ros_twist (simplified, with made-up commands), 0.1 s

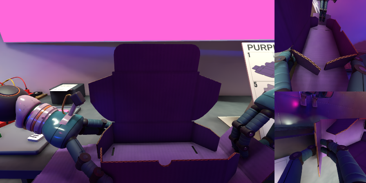R 449 -238 36, -1 47 -88, -3 88 47, 0, tips 0 -9 145, 12 6 147, -12 6 146. L 447 50 35, -2 -89 -46, -100 -2 8, 126, tips 0 84 140, 12 -72 146, -12 -66 146. Base. Head 0 17. Camera 201 0 245, 96 0 -30, 0 -100 0

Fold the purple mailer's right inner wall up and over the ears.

right_twist: {linear: {x: -0.001, y: -0.012, z: 0.020}, angular: {x: 0.00, y: 0.00, z: 0.00}}
right_gripper: {position: 0.000}
right_thumb: {thumb_x: 0.000, thumb_y: -0.046, thumb_z: 0.016}
right_index: {index_x: 0.000, index_y: 0.039, index_z: 0.011}
right_middle: {middle_x: 0.000, middle_y: 0.033, middle_z: 0.011}
left_twist: {linear: {x: 0.000, y: 0.000, z: 0.000}, angular: {x: 0.00, y: 0.00, z: 0.00}}
left_gripper: {position: 0.122}
left_thumb: {thumb_x: 0.000, thumb_y: 0.000, thumb_z: 0.000}
left_index: {index_x: 0.000, index_y: 0.000, index_z: 0.000}
left_middle: {middle_x: 0.000, middle_y: 0.000, middle_z: 0.000}
cmd_vel: {linear: {x: 0.000, y: 0.000}, angular: {z: 0.00}}
head: {pan: 0.00, tilt: 0.00}
